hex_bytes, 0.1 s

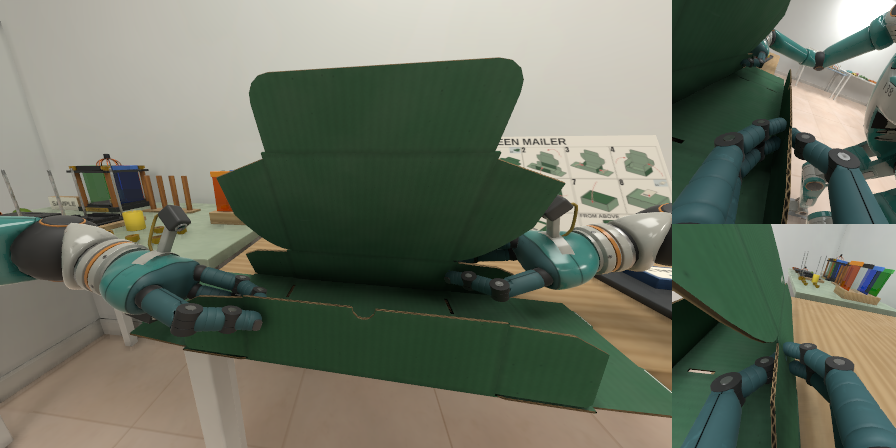R 168 154 286, -93 31 18, 11 -24 97, 0, tips 0 -6 144, 12 6 146, -12 12 145. L -86 152 195, 95 24 -19, -12 -29 -95, 0, tips 0 8 145, 12 -5 146, -12 -10 146. Base. Head 7 16. Camera 984, 0 27 96, 100 0 0

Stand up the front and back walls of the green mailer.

7F783080283C8188C6FFF8008008008008008008008008007F982C80D8497FF8E1FFF800800800800800800800800800800800800800800
